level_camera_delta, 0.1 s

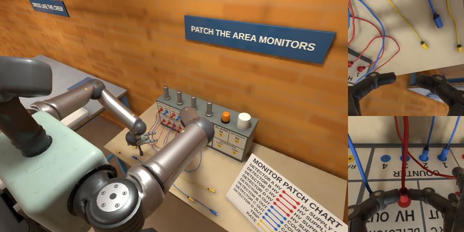R 72 897 827, 27 84 47, -86 -1 51, 8, tips 0 -17 130, 23 77 145, 0 9 131, -23 76 145. L -300 918 781, -11 82 57, -97 5 -25, 27, tips 0 23 129, 23 -101 130, 0 -22 130, -23 -103 129. Base. Camera 1071, -6 68 73, 100 9 0

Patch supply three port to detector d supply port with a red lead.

R500501501500500500492t500510494i500500500m500486491r500500500 L500500500500500500501t500500500i500498499m500500500r500500500 B500500500
